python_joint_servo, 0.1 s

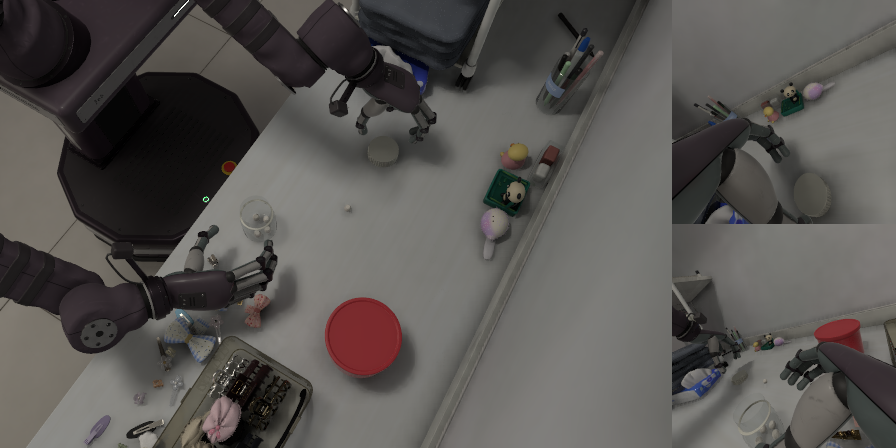R joints 62 47 30 107 -130 -45 100, 570 -254 89, -11 87 -48, 98 18 11, 83, tips 15 -6 140, 21 92 141, 4 92 141, -12 91 136, -27 93 121. L joints -58 69 -53 93 2 18 54, 682 62 82, 0 0 -100, -91 -42 0, 75, tips 15 3 140, 24 -88 141, 6 -87 141, -9 -32 70, -22 -32 63. Torso joints 476. Camera 847 -444 913, -17 33 -93, 86 51 2
right.servo_j([1.082, 0.825, 0.528, 1.866, -2.260, -0.782, 1.748])
right.gripper.move(0.083)
right.move_thumb(0.015, -0.006, 0.140)
right.move_index(0.021, 0.092, 0.141)
right.move_middle(0.004, 0.092, 0.141)
right.move_ring(-0.012, 0.091, 0.136)
right.move_little(-0.027, 0.093, 0.121)
left.servo_j([-1.011, 1.202, -0.924, 1.632, 0.039, 0.320, 0.937])
left.gripper.move(0.075)
left.move_thumb(0.015, 0.003, 0.140)
left.move_index(0.024, -0.088, 0.141)
left.move_middle(0.006, -0.087, 0.141)
left.move_ring(-0.009, -0.032, 0.070)
left.move_little(-0.022, -0.032, 0.063)
torso.move(0.476)

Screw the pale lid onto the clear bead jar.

right.servo_j([1.021, 0.902, 0.498, 1.835, -2.316, -0.784, 1.735])
right.gripper.move(0.079)
right.move_thumb(0.015, -0.001, 0.140)
right.move_index(0.021, 0.088, 0.141)
right.move_middle(0.004, 0.090, 0.141)
right.move_ring(-0.012, 0.089, 0.136)
right.move_little(-0.027, 0.092, 0.121)
left.servo_j([-0.989, 1.282, -0.903, 1.630, 0.063, 0.255, 0.965])
left.gripper.move(0.070)
left.move_thumb(0.015, -0.003, 0.140)
left.move_index(0.024, -0.085, 0.141)
left.move_middle(0.006, -0.085, 0.140)
left.move_ring(-0.009, -0.032, 0.068)
left.move_little(-0.022, -0.032, 0.062)
torso.move(0.477)
